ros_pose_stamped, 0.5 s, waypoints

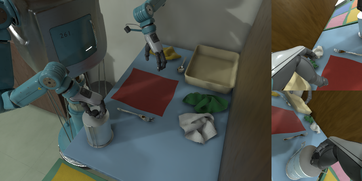R 415 -139 960, -1 0 -100, 76 65 -1, 15, tips 15 31 124, 20 63 125, 4 60 125. L 401 214 1003, 0 0 -100, -99 17 0, 76, tips 15 -1 124, 21 -93 125, 4 -92 125. Base. Camera 889 -395 1582, -50 51 -70, 71 70 0
right_pose: {position: {x: 0.4148, y: -0.1388, z: 0.9598}, orientation: {x: -0.421, y: -0.907, z: 0.002, w: 0.003}}
right_gripper: {position: 0.0154}
right_thumb: {thumb_x: 0.0154, thumb_y: 0.0309, thumb_z: 0.1240}
right_index: {index_x: 0.0204, index_y: 0.0629, index_z: 0.1246}
right_middle: {middle_x: 0.0038, middle_y: 0.0598, middle_z: 0.1250}
left_pose: {position: {x: 0.4010, y: 0.2144, z: 1.0030}, orientation: {x: 0.644, y: -0.765, z: 0.000, w: 0.000}}
left_gripper: {position: 0.0761}
left_thumb: {thumb_x: 0.0148, thumb_y: -0.0013, thumb_z: 0.1243}
left_index: {index_x: 0.0211, index_y: -0.0925, index_z: 0.1253}
left_middle: {middle_x: 0.0043, middle_y: -0.0924, middle_z: 0.1253}
base: {forward: 0.0000, left: 0.0000, turn_left: 0.000}

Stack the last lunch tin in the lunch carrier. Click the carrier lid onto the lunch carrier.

right_pose: {position: {x: 0.4150, y: -0.1387, z: 0.9504}, orientation: {x: -0.421, y: -0.907, z: 0.002, w: 0.003}}
right_gripper: {position: 0.0001}
right_thumb: {thumb_x: 0.0179, thumb_y: 0.0575, thumb_z: 0.1134}
right_index: {index_x: 0.0201, index_y: 0.0428, index_z: 0.1167}
right_middle: {middle_x: 0.0050, middle_y: 0.0529, middle_z: 0.1230}
left_gripper: {position: 0.0759}
left_thumb: {thumb_x: 0.0150, thumb_y: -0.0014, thumb_z: 0.1240}
left_index: {index_x: 0.0211, index_y: -0.0922, index_z: 0.1253}
left_middle: {middle_x: 0.0042, middle_y: -0.0919, middle_z: 0.1253}
